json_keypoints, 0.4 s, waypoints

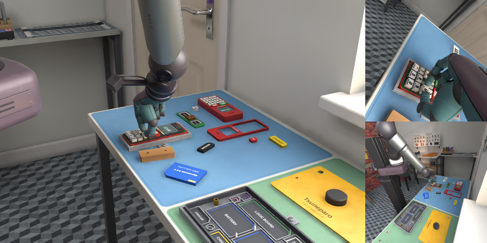R 406 -96 24, 0 0 -100, 55 84 0, 4, tips 17 33 107, 18 59 108, 6 45 62, -10 43 56, -22 42 51. Base. Camera -260 -647 450, 76 51 -41, 56 -83 0
{"arm": {"points": [405.7, -96.4, 143.9, 399.3, -105.8, 23.8, 412.4, -85.8, 23.9], "thumb": [17.3, 33.1, 106.6], "index": [18.4, 58.9, 107.6], "middle": [6.4, 45.0, 62.2], "ring": [-9.7, 42.6, 55.8], "little": [-22.0, 41.6, 51.0]}, "base": [0.0, 0.0, 0.000]}

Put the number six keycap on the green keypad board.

{"arm": {"points": [405.8, -96.0, 137.5, 400.6, -103.8, 17.5, 411.6, -87.1, 17.6], "thumb": [17.6, 38.2, 104.2], "index": [19.2, 54.3, 105.3], "middle": [6.4, 45.0, 62.1], "ring": [-9.9, 42.0, 56.3], "little": [-21.4, 40.8, 51.6]}, "base": [-0.2, -0.1, 0.000]}
